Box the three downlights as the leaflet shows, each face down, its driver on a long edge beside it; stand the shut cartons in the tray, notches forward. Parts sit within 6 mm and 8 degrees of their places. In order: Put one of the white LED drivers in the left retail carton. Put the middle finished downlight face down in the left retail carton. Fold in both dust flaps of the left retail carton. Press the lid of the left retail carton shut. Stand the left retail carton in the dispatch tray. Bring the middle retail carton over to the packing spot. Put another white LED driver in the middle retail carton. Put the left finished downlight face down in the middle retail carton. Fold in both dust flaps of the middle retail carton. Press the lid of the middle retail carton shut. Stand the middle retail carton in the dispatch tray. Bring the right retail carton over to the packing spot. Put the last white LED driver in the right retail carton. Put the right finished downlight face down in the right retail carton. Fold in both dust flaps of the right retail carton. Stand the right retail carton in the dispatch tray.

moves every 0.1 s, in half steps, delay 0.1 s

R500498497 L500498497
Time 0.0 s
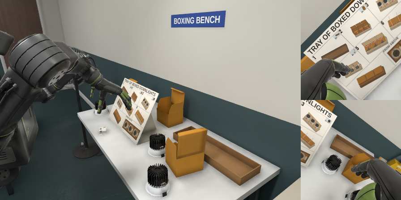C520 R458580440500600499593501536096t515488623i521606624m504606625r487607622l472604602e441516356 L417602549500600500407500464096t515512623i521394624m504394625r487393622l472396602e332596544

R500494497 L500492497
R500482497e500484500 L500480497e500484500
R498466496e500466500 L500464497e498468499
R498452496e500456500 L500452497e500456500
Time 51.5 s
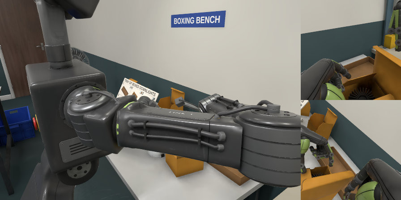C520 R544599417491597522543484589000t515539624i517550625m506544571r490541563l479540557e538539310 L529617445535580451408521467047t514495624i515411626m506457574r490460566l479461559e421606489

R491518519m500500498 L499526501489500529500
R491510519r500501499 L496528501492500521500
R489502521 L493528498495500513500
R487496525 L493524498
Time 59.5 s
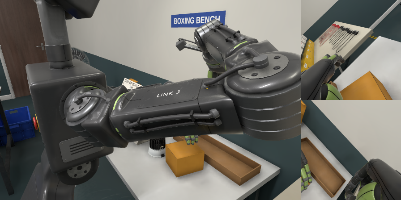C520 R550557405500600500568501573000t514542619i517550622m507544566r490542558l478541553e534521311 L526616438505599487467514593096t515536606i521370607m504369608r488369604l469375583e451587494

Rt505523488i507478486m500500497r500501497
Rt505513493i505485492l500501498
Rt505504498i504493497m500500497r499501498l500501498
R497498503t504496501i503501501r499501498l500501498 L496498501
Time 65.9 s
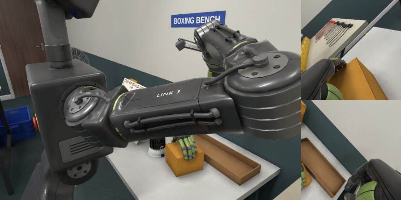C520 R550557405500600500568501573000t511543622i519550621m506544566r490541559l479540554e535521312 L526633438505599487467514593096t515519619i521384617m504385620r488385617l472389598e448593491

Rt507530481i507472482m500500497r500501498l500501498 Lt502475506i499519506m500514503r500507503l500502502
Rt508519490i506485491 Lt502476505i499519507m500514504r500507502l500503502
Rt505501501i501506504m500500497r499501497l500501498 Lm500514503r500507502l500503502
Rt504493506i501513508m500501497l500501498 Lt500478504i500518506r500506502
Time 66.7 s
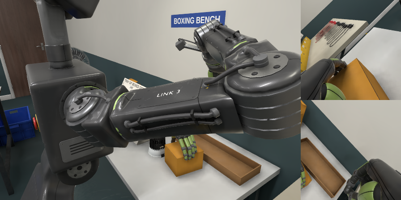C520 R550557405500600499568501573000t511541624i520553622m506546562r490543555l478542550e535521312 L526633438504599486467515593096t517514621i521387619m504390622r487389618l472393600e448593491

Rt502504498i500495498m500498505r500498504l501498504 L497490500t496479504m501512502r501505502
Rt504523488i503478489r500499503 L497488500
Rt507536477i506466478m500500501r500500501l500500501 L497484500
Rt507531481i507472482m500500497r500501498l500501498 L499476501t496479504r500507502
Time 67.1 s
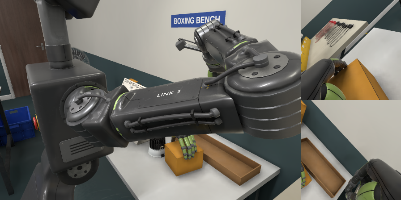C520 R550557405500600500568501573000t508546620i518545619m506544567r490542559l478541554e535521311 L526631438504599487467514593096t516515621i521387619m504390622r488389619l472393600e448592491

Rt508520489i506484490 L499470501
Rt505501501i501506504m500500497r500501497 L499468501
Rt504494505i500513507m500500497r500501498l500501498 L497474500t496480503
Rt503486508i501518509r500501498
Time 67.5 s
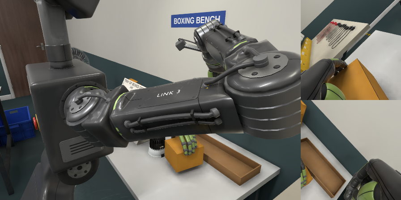C520 R550557405500600500568501573000t512555617i520538615m506545564r490543556l478542551e535521311 L526626438504599487467514593096t516514621i521387619m504390622r488389619l472393600e449590492

Rt500482508i500519508m500501497r499501498l500501498 L497494500
Ri499514505m500500501r500500501l501499501 Lt495482503m501513502r501508503
Rm500499503r500499503l501499503
Rt503506498i501494498m500498505r500498504l501498504
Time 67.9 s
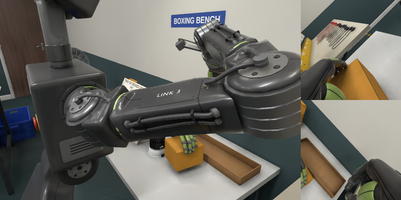C520 R550557405500600500568501573000t511538625i520555622m506545563r490543556l478541551e535521311 L526626438504599486467514593096t516514621i521387619m504390622r488389619l472393600e449590492

Rt504525488i503476489r500499503 Li500518505r501510503
Rt507537476i505465478m500500501r500500501l500500501
Rt507529481i506473483m500500497r500501498l500501498
Rt508517491i505486492
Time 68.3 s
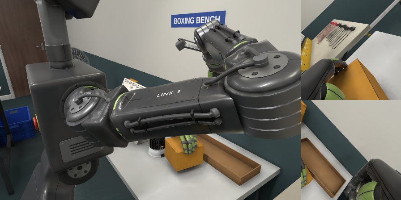C520 R550557405500600499568501573000t509557615i521533612m506545565r490542559l478541553e535521311 L526626438504599486467514593096t516514621i521387619m504390622r488389619l472393600e449590492

Rt505500502i501506505m500501497r500501497
Rt504493506i500513507l500501498
Rt503486508i501518508m500501497r500501498 Lm500514502r500511503
Rt500482507i500518507r499501498
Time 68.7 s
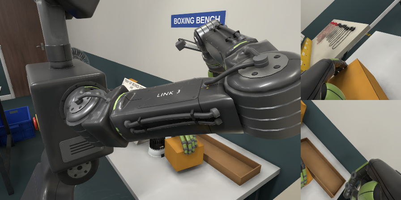C520 R550557405500600499568501573000t511552620i521542618m506546563r490543556l478542550e535521311 L526626438504599486467514593096t516514621i521387619m504390623r488389619l472393600e449590492

Rm500499501r500500501l501499501
Rt502490503m500498504r500499503l501499503
Rt503510496i502490496m500498505r500498504l501498504
Rt505528485i504474486
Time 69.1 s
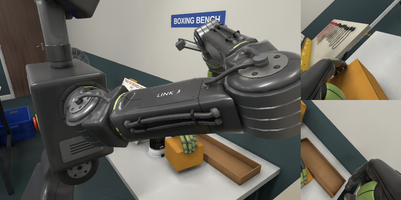C520 R550557405500600500568501573000t512540624i521553622m506544565r490542558l479541553e535521311 L526626438504599486467514593096t516514621i521387619m504390623r487389619l472393600e449590492

Rt508537476i505466478m501500500r499500500l501500500
Rt507526484i504477485m500500497r500501497l500501498
Rt506509495i504494497m500500497 Lm501515502r501512503
Rt505500502i502505504m500500497l500501498
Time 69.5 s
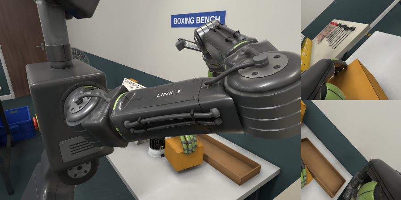C520 R550557405500600499568501573000t509555616i521534613m506545565r490542557l478541552e535521311 L526626438504599486467514593096t516514621i521387619m504390623r487389619l472393600e449590492

Rt504493505i501512506r500501498l500501498
Rt502486507i500517507m500501497r500501498
Rt500484507i500517507m500500498
Ri499512505m500499502r500499502l501499502
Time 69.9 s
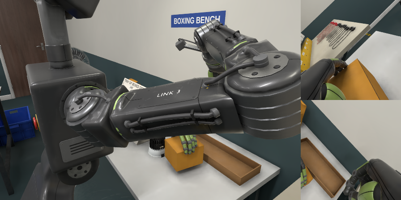C520 R550557405500600499568501573000t509546622i521548620m506545561r490543555l478542550e535521311 L526626438504599486467514593096t516514621i521387619m504390623r488389619l472393600e449590492

Ri500507503m500499504r500499503l501499503
Rt503512495i502488495m500499505r500499504l501499504
Rt505529484i504472485l500499502
Rt507536476i504467478m500501500r499500500l501500500
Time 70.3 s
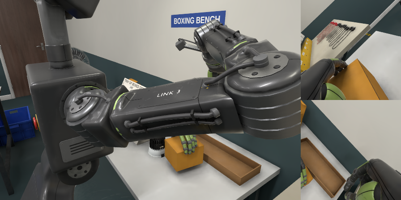C520 R550557405500600499568501573000t511548620i522545619m506544566r490542559l479541554e535521311 L526626438504599486467514593096t516514621i521387619m504390623r488389619l472393600e449590492

Rt506522486i503480488m500500497r500501497l500501498
Rt506507497i504496498m500500497l500501498
Rt504497504i501508505m500501498l500501498
Rt504491507i501513507m500500497r500501498l500501498 L499494501501498499500
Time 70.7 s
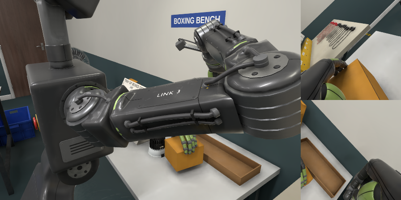C520 R550557405500600500568501573000t509555617i520535614m506546564r490543556l478542551e535521311 L526626438504599486467514593096t516514621i521387619m504390623r488389619l472393600e449590492

Rt503484508i500519508m500501497r499501498 L503482503501492499500
Rt501483507i500517506m500499498 L510468505499482499500
Rm500498502r500499502l501499502 L521452514499464499500
Rt502493502i500506502m500498504r500498504l501498503 L528442525500446500500
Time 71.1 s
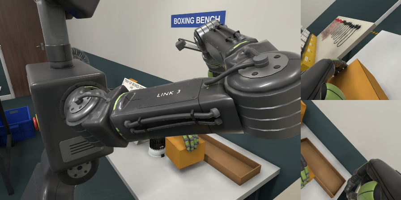C520 R550557405500600500568501573000t511539625i520554622m506545562r490543555l478542550e535521311 L529620440507599487453514587096t516514621i521387619m504390623r488389619l472393600e448589494

Rt503513495i502488496m500499505r500498504l501498504 L533450540500436500500
Rt505530484i504473486 L534466550499430499500
Rt507537476i504467479m501500500r500501500l500501500 L532480560499428499500
Rt506524485i503479487m500500497r500501497l500501498 L532488565499428499500
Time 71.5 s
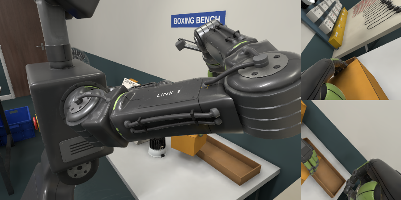C520 R550557405500600499568501573000t509555617i520537615m506545566r490542559l478540554e535521311 L537613450512599491416515552096t516514621i521387619m504390623r488389619l472393600e445587497

Rt506507496i503495497m500500497 L532496571500428497500
Rt505498502i502506503m500500497r500501498l500501498 L530502572500428497500
Rt504492506i501512506r500501498l500501498 L529506576501428499500
Rt502485508i500518508m500501497r500501498 L529508579500428500500
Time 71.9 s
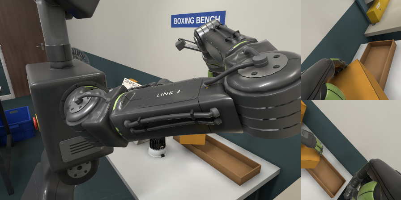C520 R550557405500600499568501573000t511554618i520539615m506545563r490543556l478542551e535521311 L545613466516599498401516502096t516514621i521387619m504390623r488389619l472393600e445589496

Rt501483508i500517507m500500498 L524508581500430500500
Rt501487505i499511504m500499502r500499502l501499502 L520506579501434499500
Rm500498504r500499503l501499503 L514502560501450499500
Rt502513494i501488495m500499505r500498504l501499504 L508500541503466500500
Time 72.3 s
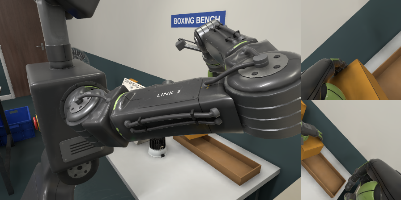C520 R550557405500600499568501573000t512538625i520555622m506545564r490542557l478541552e535521311 L550615483516599505411516457096t516514621i521387619m504390623r488390619l472393600e449591491

Rt505530484i504473486r500499502l501499502 L500498521503484500500
Rt507537476i505467479m500501500r499500500l501500500
Rt507525484i504477486m500500497r500501497l500501498
Rt506508496i503496497m500500497l500500498 L497496500501500501500
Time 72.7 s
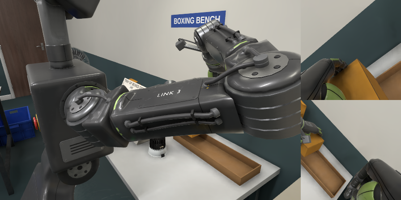C520 R550557405500600499568501573000t509557615i521533612m506546565r490542558l479541553e535521311 L550615485515599507415517451096t516514621i521387619m504390623r488390619l472393600e450591490

Rt505498503i501508504m500500497l500500498
Rt504491507i500514507r500501498l500501498
Rt503484508i500519508m500501497r500501498l500501498
Rt501483507i500517507m500499498r499501499l500501499
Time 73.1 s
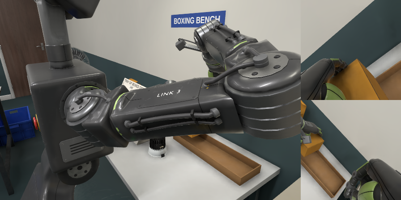C520 R550557405500600499568501573000t511553619i520541616m506546563r490543555l478542551e535521311 L551615485515599507415516450096t516514621i521387619m504390623r488390619l472393600e451591490

Rm500498501r500500502l501499502
Rm500498504r500499504l501499503
Rt502507497i501493498m500499505r500499504l501499504
Rt504526487i503477489
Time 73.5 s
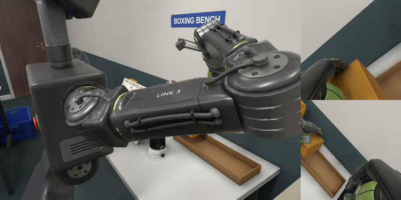C520 R550557405500600499568501573000t512540625i520553621m506544566r490542558l479541553e535521311 L551615485515599507415516451096t516514621i521387619m504390623r488390619l472393600e451591490

Rt507537476i506466479m500500501r499500500l501500500
Rt507530481i506473483m500500497r500501497l500500498
Rt508518490i506485491
Rt505501501i501506503m500500497l500500498
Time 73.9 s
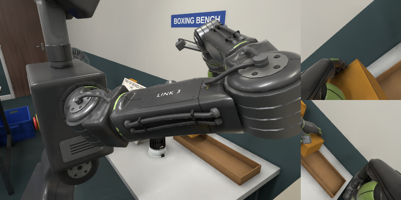C520 R550557405500600499568501573000t509555616i521533612m506545565r490543557l478541552e535521311 L551615485515599507415516451096t516514621i521387619m504390623r488390619l472393600e451591490

Rt504494505i501512506m500500497r500501498l500501498
Rt503486508i501517508r500501498
Rt500482508i500518508m500501497
Rm500499500r500499501l500500501
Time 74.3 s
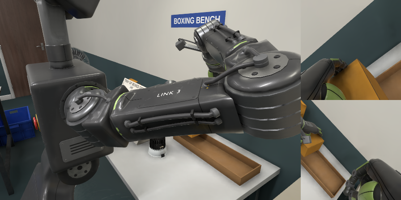C520 R550557405500600499568501573000t510547622i521548619m506546562r490544555l478542550e535521311 L551615485515599507415516451096t516514621i521387619m504390623r488390619l472393600e451591490

Ri499508503m500499503r500499503l501499502 Lt495480503i501518505m501514502
Rt502508496i501491497m500498505r500498504l501499503
Rt505527486i504475488
Rt507538476i505466478m500500501r499500500
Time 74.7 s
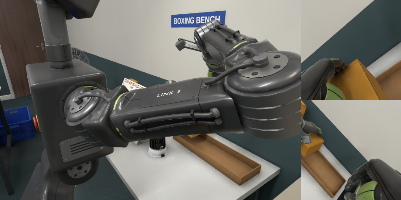C520 R550557405500600499568501573000t511544622i520548620m506544566r490542559l479541553e535521311 L551615485515599507415516451096t516514621i522387619m504390623r488389619l472393600e451591490

Rt507528483i505475484m500500497r500501497l500501498
Rt507513493i504491494
Rt505500502i501507505m500500497
Rt504493505i500513507m500500497r500501498l500501498
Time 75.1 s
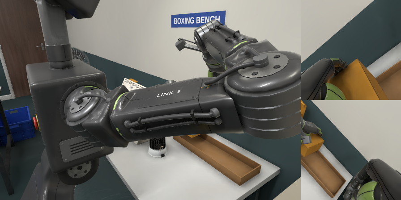C520 R550557405500600499568501573000t509555617i520535613m506545564r490542556l478542551e535521311 L551615485515599507415516451096t516514621i522387619m504390623r488389619l472393600e451591490

Rt503486507i500518508r499501498
Rt501483507i500518507m500500498
Rt501485506m500499501r500500502l501499502 L497502500
Rm500499503r500499504l501498503 L497512500
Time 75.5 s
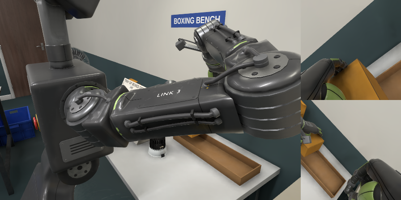C520 R550557405500600499568501573000t511541624i520553621m506545562r490543555l478542550e535521311 L551615486515599507415516451096t516514621i522387619m504390623r488389619l472393600e450591490

Rt502506497i501493498m500499505r500499504l501498504 L499526499499500499500
Rt504526487i504476489r500499503 L500538500
Rt507538476i506465479m500500501r500500501l500500501 L499544501499502499500
Rt507530482i506473483m500500497r500501497l500501498 L497544500
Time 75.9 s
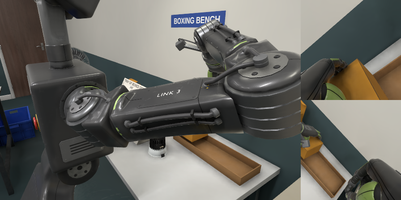C520 R550557405500600500568501573000t508549620i519543618m506544567r490542559l479540554e535521311 L551624485515599506414516451096t516514621i522387619m504390623r488389619l472393600e449594489

Rt508517491i505487492r500501497 L497536500
Rt505500501i501507504m500500497l500501498 L497528500
Rt504493505i501513507m500500497r500501498l500501498 L497518500
Rt503486508i501518508r500501498 L497510500t496480503i499519505m501514502
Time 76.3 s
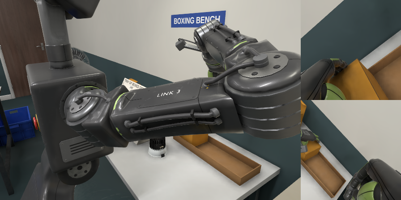C520 R550557405500600499568501573000t511555617i520538615m506546564r490543556l478542551e535521311 L551631485516599506414516451096t516514621i522387619m504390623r488389619l472393600e447597487

Rt500482508i500518507m500500497 L497504500
Rm500499501r500499501l501499501
Rm500499503r500499503l501499503
Rt502507497i501493498m500499505r500498504l501499504
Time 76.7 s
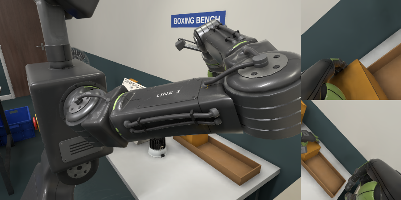C520 R550557405500600500568501573000t511538625i520555622m506545563r490543557l478541551e535521311 L551632485516599506414516451096t516514621i521387619m504390623r488389619l472393600e447597487

Rt505526487i504476489
Rt507537476i505466478m500500501r499500500l500500501
Rt507529482i506474483m500500497r500501497l500501498
Rt508516491i505488492
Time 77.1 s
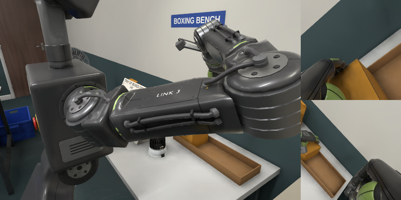C520 R550557405500600499568501573000t509556615i521533612m506545565r490542558l478541553e535521311 L551632485516599506414516451096t516514621i521387619m504390623r488389619l472393600e447597487

Rt505499502i501507505m500500497l500501498
Rt504492506i500513508m500500497r500501498l500501498
Rt503485508i500518509r499501498
Rt501483508i500518508m500500498
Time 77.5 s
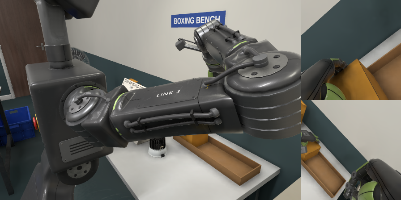C520 R550557405500600499568501573000t511551620i521542618m506546563r490543555l478543550e535521311 L551632485516599506414516451096t516514621i521387619m504390623r488389619l472393600e447597487

Rm500499501r500500501l501499501
Rt502490503i500509503m500499503r500499503l501498503
Rt502506497i501493497m500499505r500499504l501498503
Rt504525487i504476488r500499503
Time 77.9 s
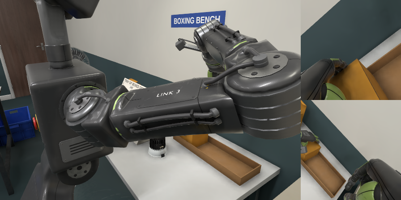C520 R550557405500600500568501573000t512540624i521553622m506544565r490542558l478541553e535521311 L551632485516599506414516451096t516514621i521387619m504390623r488389619l472393600e447597487

Rt507537476i505466478m500500501r500500501
Rt507530481i506474483m500500497r500501498l500501498
Rt508517491i505487492 Li500520506r501511503
Rt505500502i501507505m500500497r500501497
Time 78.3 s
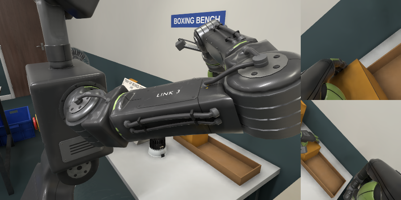C520 R550557405500600500568501573000t509556615i521532612m506545565r490543557l478541552e535521311 L551632485516599506414516451096t516514621i521387619m504390623r488389619l472393600e447597487

Rt504493506i500513508m500501497r500501498l500501498
Rt503486507i501518508r500501498
Rt500482507i500518507m500500498
Rm500498501r500499501l501499501
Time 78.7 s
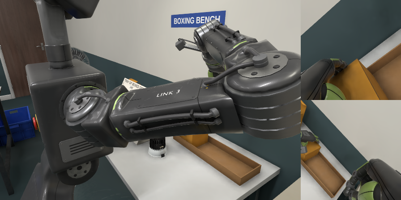C520 R550557405500600500568501573000t510548621i521547619m506546562r490544555l478542550e535521311 L551632485516599506414517451096t516514621i521387619m504390623r488389619l472393600e447597487

Rm500498503r500499503l501499503
Rt503508497i501492497m500498505r500498504l501498504
Rt505527487i504475488
Rt508537476i506465478m500500501r499500500l501500500
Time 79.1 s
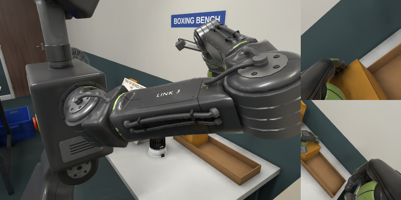C520 R550557405500600500568501573000t512543623i521550621m506544566r490542558l479541553e535521311 L551632485516599506414517451096t516514621i521387619m504390623r488389619l472393600e447597487

Rt507528482i506475484m500500497r500501497l500501498
Rt508514493i505490494
Rt504499502i501507504m500500497l500501498
Rt504493506i501513507m500500497r500501498l500501498
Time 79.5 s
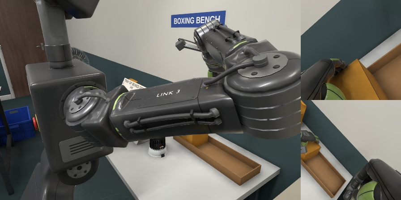C520 R550557405500600500568501573000t509554617i520535613m506545564r490542556l478541551e535521311 L551632485516599506414517451096t516514621i521387619m504390623r488389619l472393600e447597487

Rt503486507i501518508r499501498
Rt500483508i500518508m501500498
Rm500500501r500500502l500499501
Rt502491503i499507503m500499503r500499503l501499503
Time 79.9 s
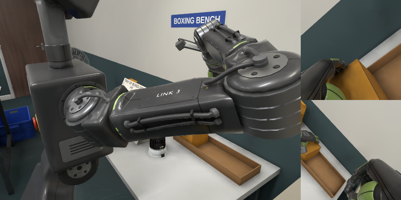C520 R550557405500600500568501573000t511540625i520554622m506545562r490543555l478542550e535521311 L551632485516599506414517451096t516514621i521387619m504390623r488389619l472393600e447597487

Rt503507496i501493497m500499505r500499504l501498504
Rt505525487i504476488r500499503
Rt504523489i501482492
Rt503507498i501500501m500498510r500499502
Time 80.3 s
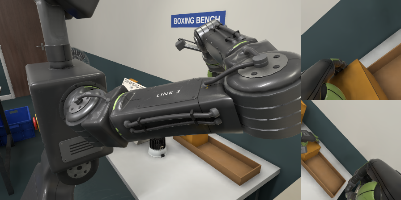C520 R550557405500600500568501573000t509544622i518548620m506544567r490542559l479540554e535521311 L551632485516599506414517451096t516514621i521387619m504390623r488389619l472393600e447597487

Rt501483505i500527508m499504532r500497523l503496511
Rt500461504i503544506m497536553r497518554l501502536
Rt501453501i503545502m495562545r496554558l497531552
Rt504460497i504529498m499555524r496567536l488564536
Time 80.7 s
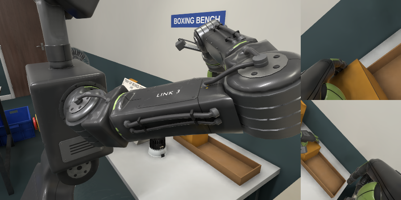C520 R550557405500600500568501573036t509520627i519581628m502560614r489545601l483538580e535521311 L551632485516599506414517451096t516514621i521387619m504390623r488389619l472393600e447597487

Rt505476496i502515497m502530504r500541510l492561511
Ri501509498m502510500r502515499l498532496
Rr501508498l501511495
Ri500503499l501505497
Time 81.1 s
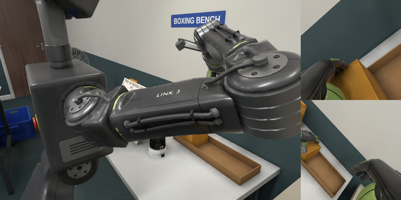C520 R550557405500600500568501573096t514488623i522605624m504605626r488602622l471601604e535521311 L551632485516599506414517451096t516514621i521387619m504390623r488389619l472393600e447597487

Ri499501500
Ri499500500
hold
Rl500502499
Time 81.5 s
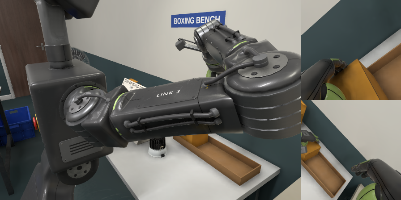C520 R550557405500600500568501573096t514488622i521605624m504606626r487607621l472603603e535521311 L551632485516599506414517451096t516514621i521387619m504390623r488389619l472393600e447597487

Rt501500501
hold
Rt500517502i500491501m500491500r500490500l500492504 Lt502488503i500513504m500508501r500507502
Rt500518502i500488501m500489500r500487500 Lt499498501i500502501m500501501r500501500
